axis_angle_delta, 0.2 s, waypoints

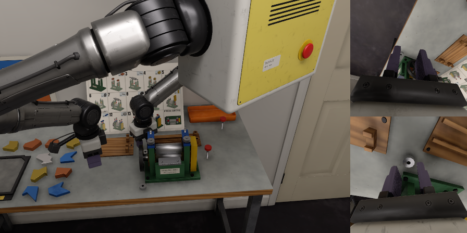R 394 83 57, 0 0 -100, -3 -100 0, 33. L 286 324 189, 0 0 -100, 97 -23 0, 31. Base. Camera -422 521 830, 66 -48 -57, -59 -81 -1

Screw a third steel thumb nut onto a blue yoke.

right position: -0.1 0.0 -2.1; rotation: 0.10 0.07 0.99 0.3
left position: 0.0 0.0 0.0; rotation: 0.55 -0.81 -0.20 0.1
base: 0.0 0.0 0.0
